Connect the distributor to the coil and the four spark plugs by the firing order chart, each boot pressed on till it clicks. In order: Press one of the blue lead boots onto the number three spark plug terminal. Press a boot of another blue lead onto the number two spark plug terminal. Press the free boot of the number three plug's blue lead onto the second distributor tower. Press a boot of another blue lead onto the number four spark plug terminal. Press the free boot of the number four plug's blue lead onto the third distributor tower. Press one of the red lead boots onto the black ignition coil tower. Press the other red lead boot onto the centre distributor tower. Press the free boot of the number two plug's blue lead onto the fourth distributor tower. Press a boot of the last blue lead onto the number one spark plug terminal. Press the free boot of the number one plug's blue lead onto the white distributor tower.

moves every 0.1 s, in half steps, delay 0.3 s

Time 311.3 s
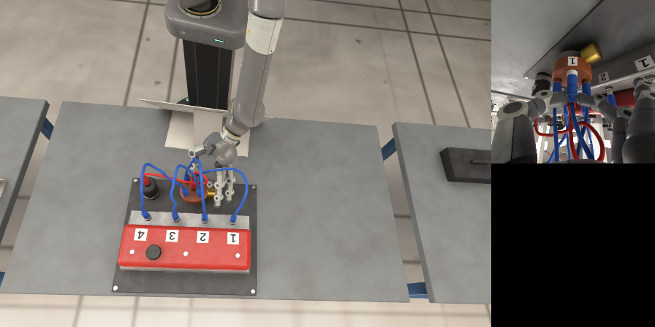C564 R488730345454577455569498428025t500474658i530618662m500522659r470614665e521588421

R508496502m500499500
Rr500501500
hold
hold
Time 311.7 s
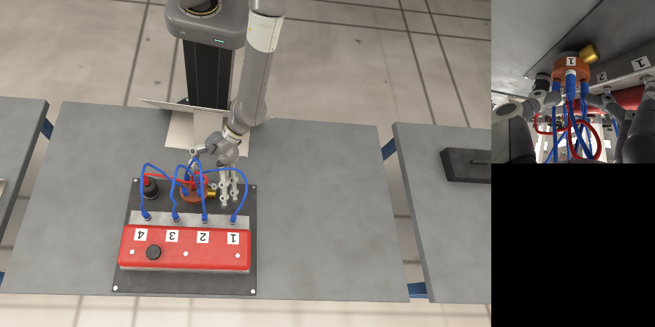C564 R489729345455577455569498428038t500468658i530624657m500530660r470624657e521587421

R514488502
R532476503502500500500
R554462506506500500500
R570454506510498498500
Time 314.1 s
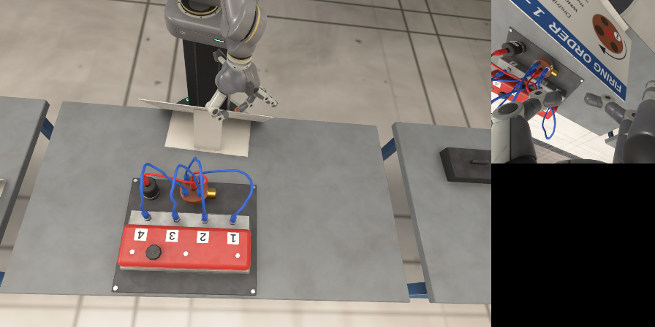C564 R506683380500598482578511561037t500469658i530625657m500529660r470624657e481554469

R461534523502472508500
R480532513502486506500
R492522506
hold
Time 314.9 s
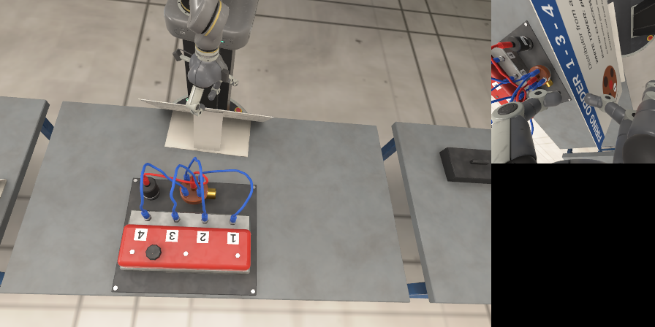C564 R490691391499599483549515586037t500469658i530625657m500529660r470624657e481554472

R500516500
R500524500
R500528498
R500530494
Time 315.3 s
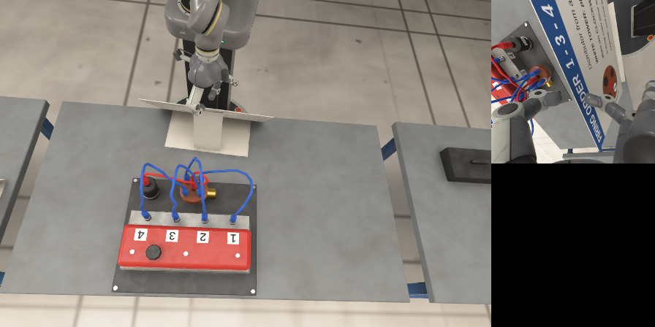C564 R490692391499599483549516586037t500469658i530625657m500529660r470624657e480554471

R500526486
R497516476
R497506468
R497502462
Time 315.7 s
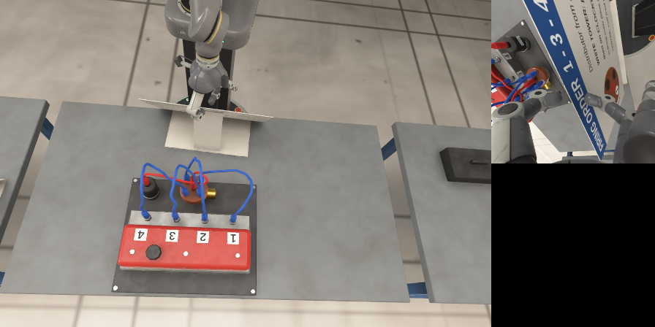C564 R490699390499599483549515586037t500469658i530625657m500529660r470624657e478555463

R499502462
R499500462
R499500462
R497500464m500498500
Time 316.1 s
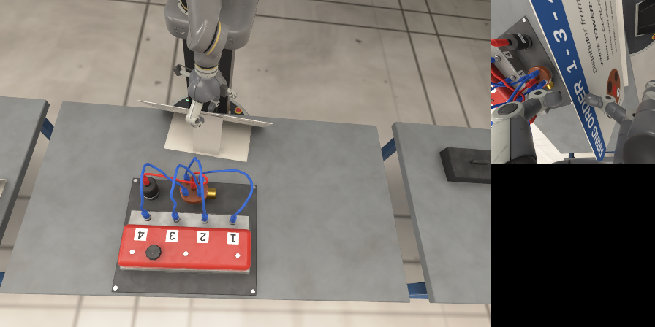C564 R489700383499599483549515586037t500469658i530625657m500530660r470624657e476557456

R497500464
R497500466
R497500472
R499500478m500498500
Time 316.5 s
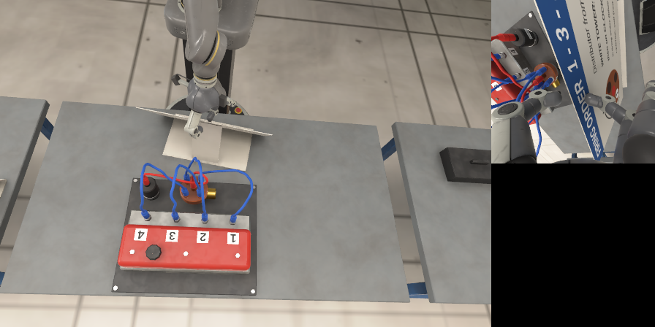C564 R489700375499599483549515586037t500469658i530625657m500530660r470624657e475559450

R499500482
R500500488
hold
hold
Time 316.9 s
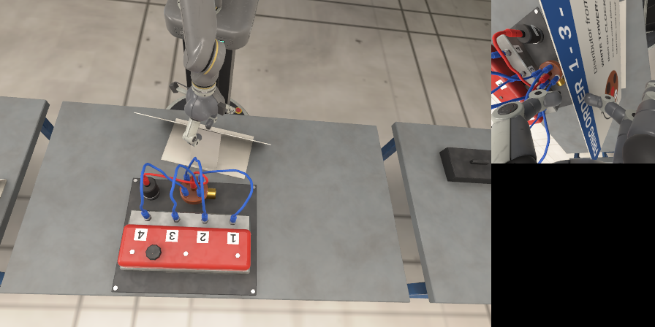C564 R489700369499599483549515586037t500469658i530625657m500529660r470624657e474560447

hold
R500488506
R502470512
R502442514498500500500m500501500
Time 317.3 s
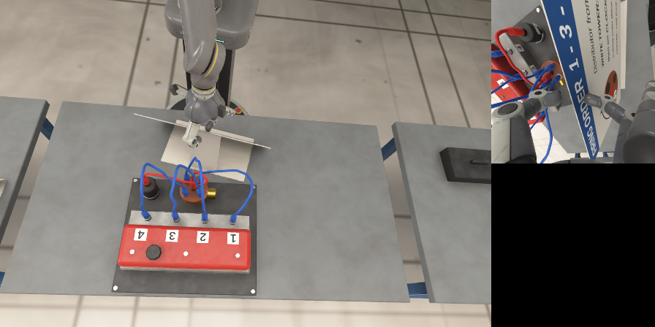C564 R489700368499599483549515586036t500469658i530625657m500528660r470624657e474560446

R500420512496500500500
R489404516492500500500
R475400521488500500500
R457404527488500500500
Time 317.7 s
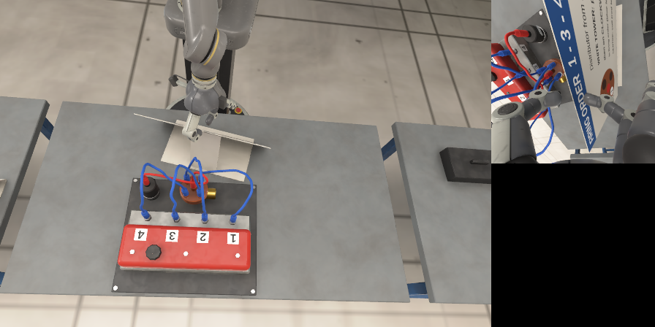C564 R489688370499598481549517585036t500469658i530625657m500528660r470624657e476556458

R447412532488500500500
R451428528490500500500
R463446521494500500500
R472462513496500502500
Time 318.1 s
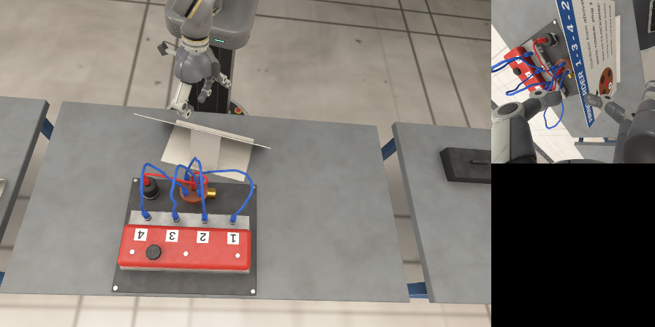C564 R481667376498596471549526583036t500469658i530625657m500529660r470624657e484553482

R478472509496500502500e499504530
R484478509e491502524
R488484508498500500500e491502516
R492492502
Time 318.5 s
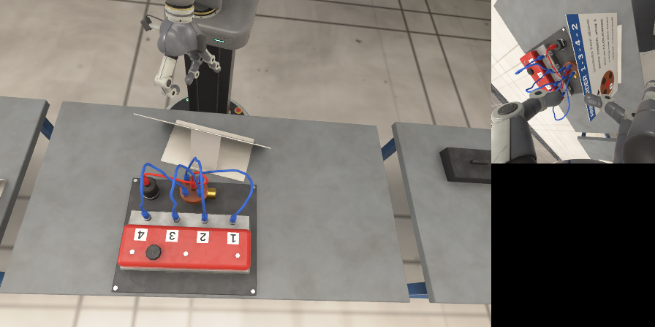C564 R474658380498594467549530582036t500469658i530625657m500529660r470624657e487554493

hold
hold
hold
R500500502
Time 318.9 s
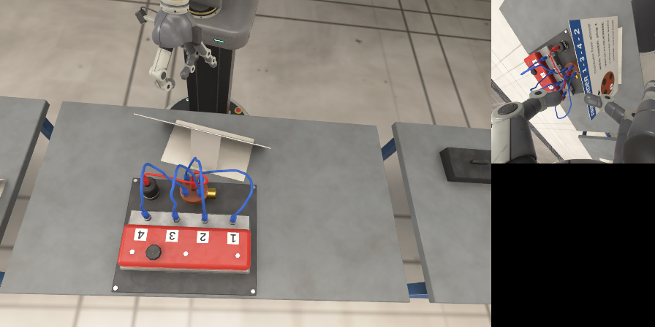C564 R472655380498594466548531582036t500469658i530625657m500529660r470624657e486554495

hold
hold
hold
hold
hold
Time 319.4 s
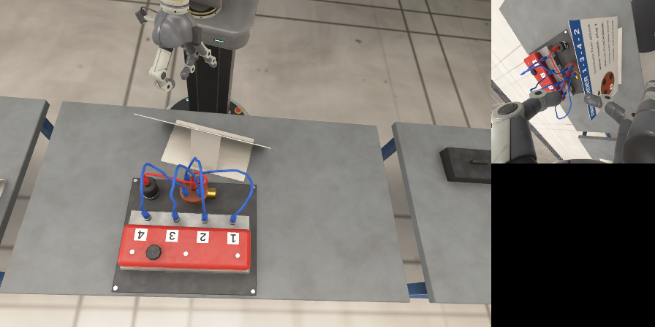C564 R473655381498594466549531582036t500469658i530625657m500529660r470624657e486554495

hold
hold
hold
hold
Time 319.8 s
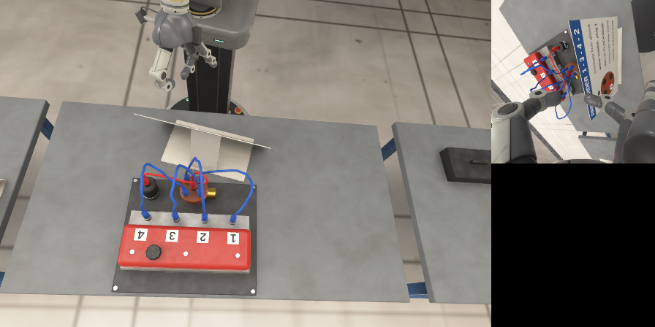C564 R473655381498594466549531582036t500469658i530625657m500529660r470624657e486554495

hold
hold
hold
hold
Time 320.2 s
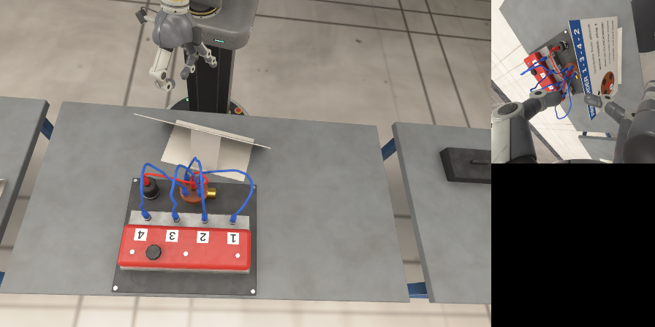C564 R473655381498594466549531582036t500469658i530625657m500529660r470624657e486554495

done
